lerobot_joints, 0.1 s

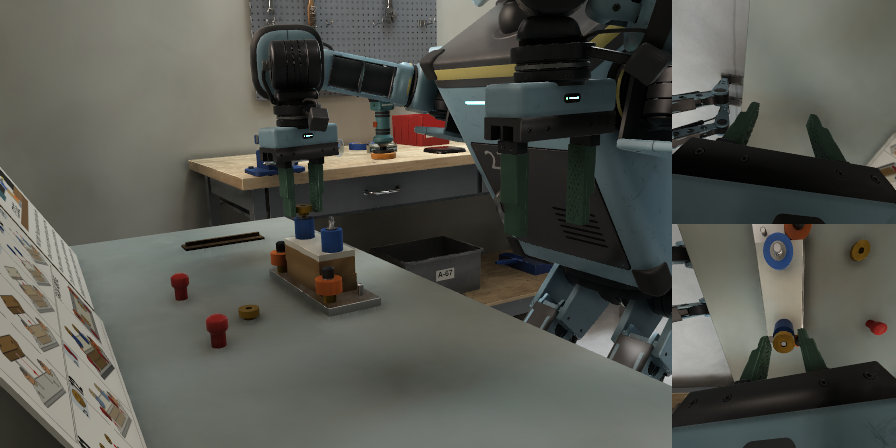R joints 135 22 -98 97 103 -86 -26, 499 -64 120, 0 0 -100, 99 16 0, 37. L joints 133 71 -86 112 -80 103 -47, 444 374 167, 0 0 -100, 100 -1 0, 65. Torso joints 358. Base. Camera 864 785 290, -43 -88 -21, -89 45 -5
{"right_j1.pos": 134.7, "right_j2.pos": 22.1, "right_j3.pos": -98.1, "right_j4.pos": 96.8, "right_j5.pos": 103.0, "right_j6.pos": -85.9, "right_j7.pos": -26.2, "right_grip.pos": 34, "left_j1.pos": 132.9, "left_j2.pos": 70.7, "left_j3.pos": -85.7, "left_j4.pos": 112.5, "left_j5.pos": -79.7, "left_j6.pos": 103.1, "left_j7.pos": -47.1, "left_grip.pos": 59, "t1.pos": 357.9, "forward.pos": 0.0, "left.pos": 0.0, "turn_left.pos": 0.0}

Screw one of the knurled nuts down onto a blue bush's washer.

{"right_j1.pos": 133.5, "right_j2.pos": 22.1, "right_j3.pos": -96.7, "right_j4.pos": 96.5, "right_j5.pos": 102.2, "right_j6.pos": -87.2, "right_j7.pos": -51.5, "right_grip.pos": 34, "left_j1.pos": 132.9, "left_j2.pos": 70.7, "left_j3.pos": -85.8, "left_j4.pos": 112.5, "left_j5.pos": -79.7, "left_j6.pos": 103.1, "left_j7.pos": -47.1, "left_grip.pos": 59, "t1.pos": 358.3, "forward.pos": 0.0, "left.pos": 0.0, "turn_left.pos": 0.0}
